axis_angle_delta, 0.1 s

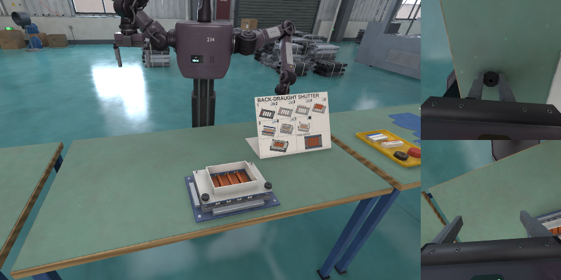R 344 -293 1213, 0 0 -100, 0 100 0, 110. L 88 461 815, 0 0 -100, 99 13 0, 26. Base. Camera 1304 16 1449, -84 2 -54, 1 100 3

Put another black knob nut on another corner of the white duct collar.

right position: 0.0 0.0 0.0
left position: 0.0 -0.1 1.2; rotation: 0.43 -0.89 -0.14 0.1; gripper: 0.0
base: 0.0 0.0 0.0
